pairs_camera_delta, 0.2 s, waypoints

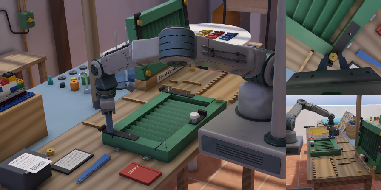R -115 111 1666, 7 91 40, 11 39 -91, 31. Base. Camera 1608, -6 -91 -40

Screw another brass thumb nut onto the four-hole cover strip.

position x=+0 y=-1 z=+0 rotation rx=+0.0 ry=-0.3 rz=-0.1 | base forward=+0 left=+0 turn_left=+0.0
